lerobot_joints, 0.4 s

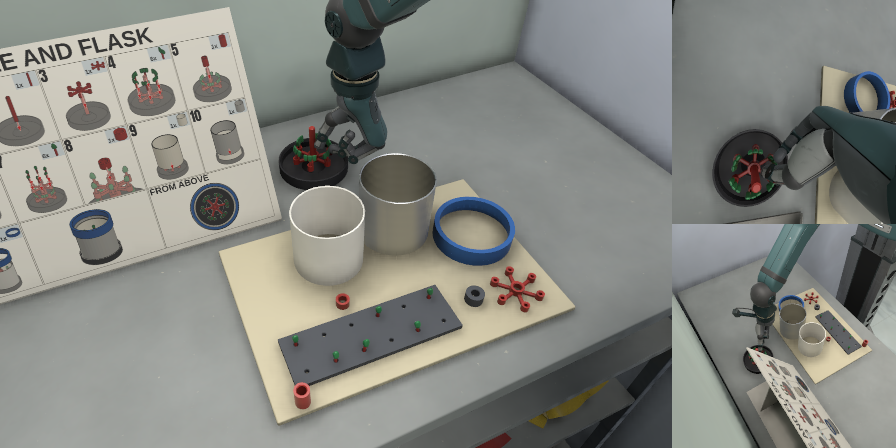R joints -10 77 55 48 143, 713 119 45, 41 44 -80, -55 -58 -60, 4, tips 20 21 124, 20 40 114, 6 40 63. Torso joints 817. Base. Camera 131 447 573, 61 -34 -72, -50 -87 -1
{"j1.pos": -9.7, "j2.pos": 77.2, "j3.pos": 54.7, "j4.pos": 48.2, "j5.pos": 143.3, "grip.pos": 5, "thumb_x.pos": 20.3, "thumb_y.pos": 20.6, "thumb_z.pos": 124.4, "index_x.pos": 19.7, "index_y.pos": 39.8, "index_z.pos": 113.8, "middle_x.pos": 5.7, "middle_y.pos": 40.1, "middle_z.pos": 63.3, "t1.pos": 816.6, "forward.pos": 0.0, "left.pos": 0.0, "turn_left.pos": 0.0}

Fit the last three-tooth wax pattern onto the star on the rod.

{"j1.pos": -9.6, "j2.pos": 78.9, "j3.pos": 53.2, "j4.pos": 47.9, "j5.pos": 142.8, "grip.pos": 5, "thumb_x.pos": 20.2, "thumb_y.pos": 20.5, "thumb_z.pos": 124.3, "index_x.pos": 19.5, "index_y.pos": 39.9, "index_z.pos": 113.8, "middle_x.pos": 5.7, "middle_y.pos": 39.7, "middle_z.pos": 63.7, "t1.pos": 816.6, "forward.pos": 0.2, "left.pos": 0.0, "turn_left.pos": 0.0}
